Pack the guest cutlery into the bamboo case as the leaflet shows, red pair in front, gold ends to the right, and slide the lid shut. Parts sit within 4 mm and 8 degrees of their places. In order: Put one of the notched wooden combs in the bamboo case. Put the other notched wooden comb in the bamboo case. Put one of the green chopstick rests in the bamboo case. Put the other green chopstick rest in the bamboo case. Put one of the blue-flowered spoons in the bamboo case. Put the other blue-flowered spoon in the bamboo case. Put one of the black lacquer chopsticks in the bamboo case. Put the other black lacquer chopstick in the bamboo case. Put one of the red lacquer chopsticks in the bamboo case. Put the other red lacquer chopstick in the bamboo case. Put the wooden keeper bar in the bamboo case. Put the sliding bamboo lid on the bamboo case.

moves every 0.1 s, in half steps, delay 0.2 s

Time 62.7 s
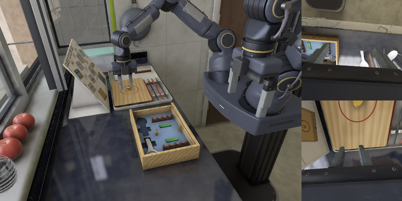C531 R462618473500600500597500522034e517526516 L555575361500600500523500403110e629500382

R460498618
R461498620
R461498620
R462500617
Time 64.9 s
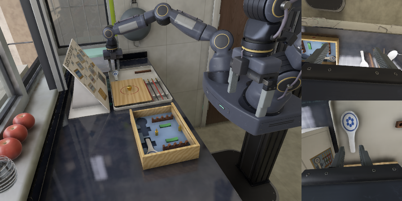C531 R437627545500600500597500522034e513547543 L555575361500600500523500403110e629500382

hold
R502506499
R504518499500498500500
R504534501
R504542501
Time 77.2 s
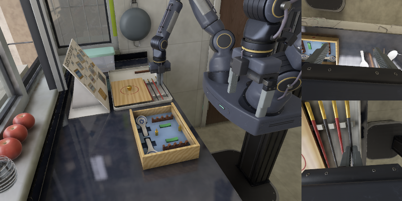C531 R505633509500600500597500523005e539512538 L555575361500600500523500403110e629500382

R498444428500500500500
R497462400
R493478380
R494492375
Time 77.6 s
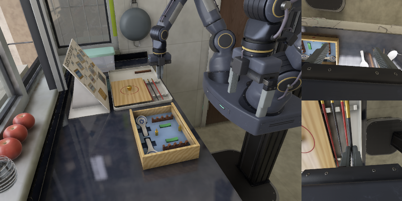C531 R505620497500600500597500523005e547506536 L555575361500600500523500403110e629500382

R496498373
R496498373e445524432
R494498373e450528426
R494500373e456530418
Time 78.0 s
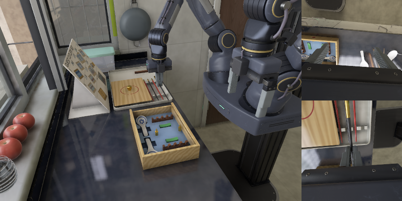C531 R503618470501600501597499523005e536509523 L555575361500600500523500403110e629500382

R496500373
R494500375
R494500375
R495504388
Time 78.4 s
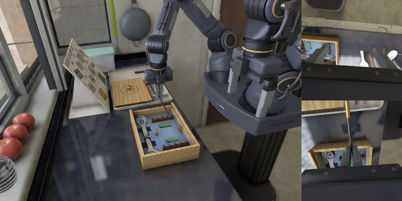C531 R502618438501600501597499523005e525518500 L555575361500600500523500403110e629500382

R497508402
R497514424
R497518443
R498518468
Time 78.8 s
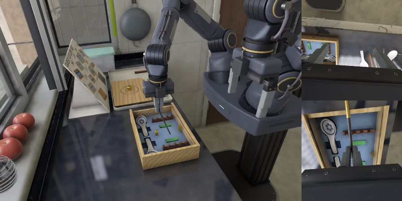C531 R501620417501600501597499523005e523524485 L555575361500600500523500403110e629500382

R501514487
R501508498
hold
R501498502
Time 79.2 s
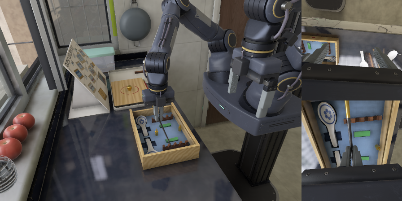C531 R500623411500600500597500523005e522530478 L555575361500600500523500403110e629500382

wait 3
R501498504
hold
R501498504
hold
hold
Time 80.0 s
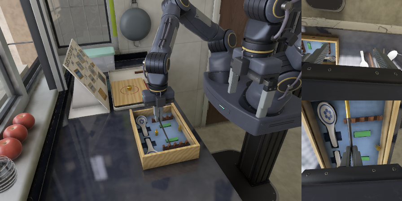C531 R500624411500600500597500523005e522530478 L555575361500600500523500403110e629500382

R501508502
R501520502
R501530502500502500500
R501534504
R503530503
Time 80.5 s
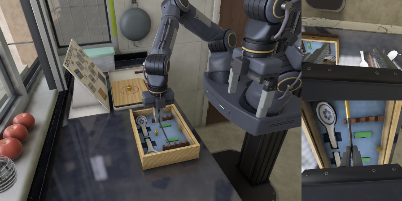C531 R500626411500600500597500523005e521531477 L555575361500600500523500403110e629500382

R502522501
R501516502
R501512502498500501510
R501506502500500500506
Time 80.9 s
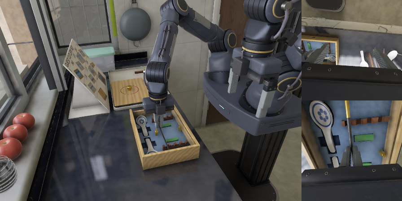C531 R500633411500600501598499522005e520534475 L555575361500600500523500403110e629500382

hold
hold
hold
hold
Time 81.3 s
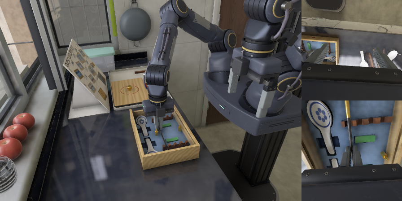C531 R500634411500600501598499522006e520535475 L555575361500600500523500403110e629500382

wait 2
R501488504
R501474504
R502454506
R502442516
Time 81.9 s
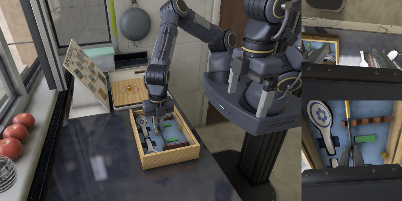C531 R500634411500600501598499522011e520534475 L555575361500600500523500403110e629500382

R497442544
R495452576500500500503
R493468599
R492482612e505464592
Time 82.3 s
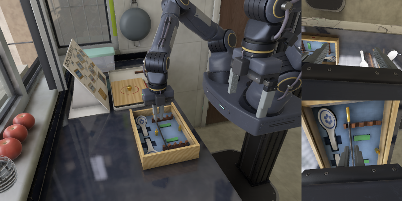C531 R500623416500600500597500522011e522527481 L555575361500600500523500403110e629500382

R493492617500500500500
R493496617
R492498620
R492500618
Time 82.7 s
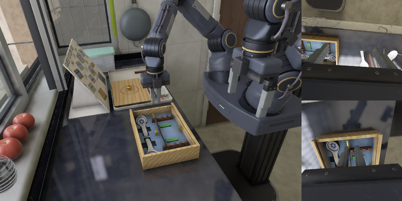C531 R498618439500600500598500522014e524518501 L555575361500600500523500403110e629500382

R490500620
R493498622
R494498619
R492500620
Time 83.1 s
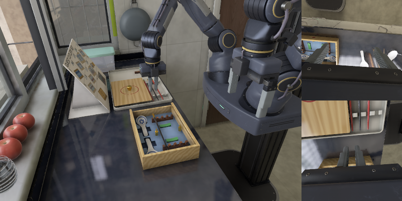C531 R496618465500600500598500522014e530513519 L555575361500600500523500403110e629500382

R491502616
R492506612
R494512603
R496520588
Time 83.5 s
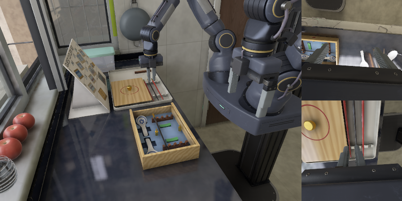C531 R494618491500600500597500522014e538510532 L555575361500600500523500403110e629500382

R498528563
R498532542
R499526521
R500518508
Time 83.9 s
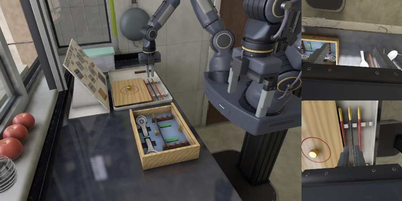C531 R492623510500600500598500522014e542511539 L555575361500600500523500403110e629500382

hold
hold
hold
hold
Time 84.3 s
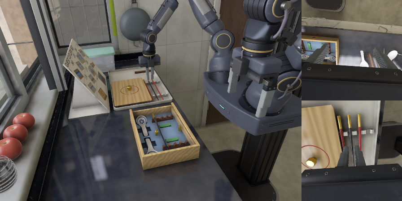C531 R492627513500600500597500522014e539513540 L555575361500600500523500403110e629500382

R502500499
hold
hold
R502498499
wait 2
R504504491
R506512482
R508524475
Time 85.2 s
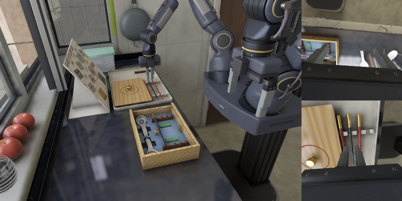C531 R492627512500600500598500522014e539513540 L555575361500600500523500403110e629500382

R509532471
R507532480
R504528493
R502520499
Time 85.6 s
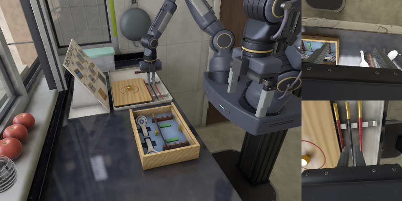C531 R493633506500600500598500522014e535515537 L555575361500600500523500403110e629500382

R502514499500498500486
hold
R500502500
hold
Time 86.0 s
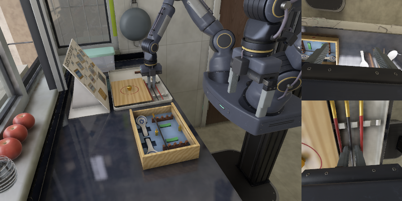C531 R493638506500600500597500523014e531517536 L555575361500600500523500403110e629500382

R502500501
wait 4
R502488501
R502472499
R501448498
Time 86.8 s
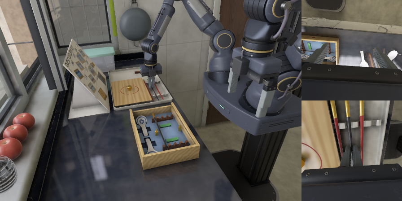C531 R493637506500600500597500523005e532517536 L555575361500600500523500403110e629500382

R502430491
R505430464
R511442431
R515462405e492494471
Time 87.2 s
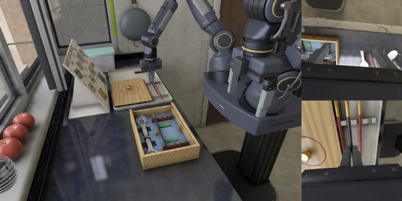C531 R493627505500600500597500523005e538512537 L555575361500600500523500403110e629500382

R516476386
R516488378
R517494374
R519498375
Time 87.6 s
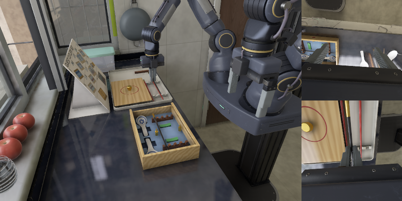C531 R496618486500600501597500523005e537510530 L555575361500600500523500403110e629500382

R520500377
R518500378
R518500378
R518500378
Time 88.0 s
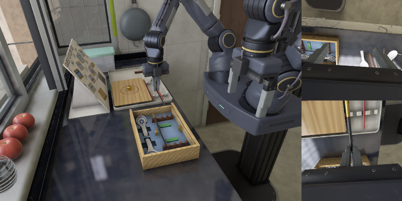C531 R500618458500600501597499523005e529513514 L555575361500600500523500403110e629500382

R516502380
R515504393
R515508407
R513514424
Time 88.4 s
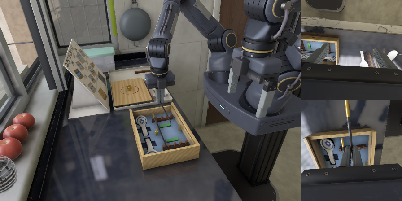C531 R503618431500600501597499523005e525519494 L555575361500600500523500403110e629500382

R509518446
R504518468
R503514487
hold
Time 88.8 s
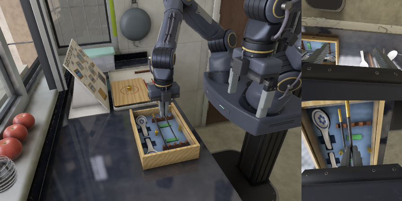C531 R506621414500600501597499523005e524526480 L555575361500600500523500403110e629500382

R501502502
hold
hold
hold
hold
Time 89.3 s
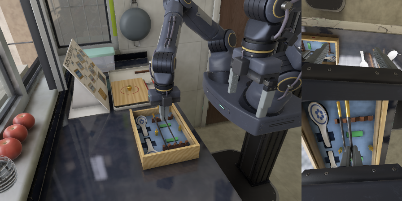C531 R506624412500600501597500523005e524527478 L555575361500600500523500403110e629500382

R501498504
hold
R501498504
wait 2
R502508501
R502520501
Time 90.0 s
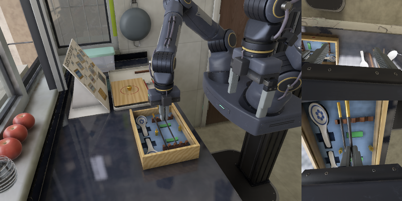C531 R506624412500600500597500523005e523527478 L555575361500600500523500403110e629500382

R501530502
R501534502
R502530501
R503522503
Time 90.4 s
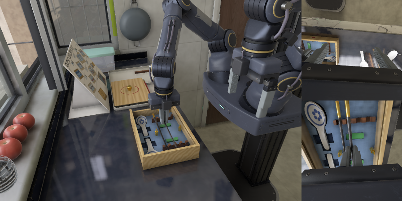C531 R506629412500600501597500523005e523529477 L555575361500600500523500403110e629500382

R501516502
R501514502500500500510
R501506502498500501506
R501502502
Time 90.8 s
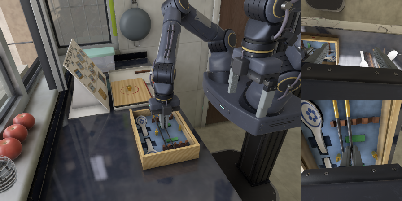C531 R506634412500600501597499523005e521532475 L555575361500600500523500403110e629500382

hold
hold
R502498501
hold
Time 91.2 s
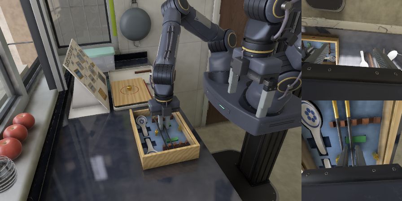C531 R506635412500600500597500523015e521532475 L555575361500600500523500403110e629500382

hold
hold
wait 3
R501486502
R501472504
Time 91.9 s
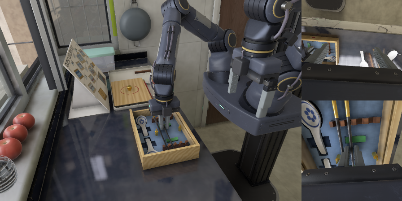C531 R506635412500600500597500523011e521532475 L555575361500600500523500403110e629500382

R502454508
R502444516e505474528
R497442544e505466550
R495452578502500499503
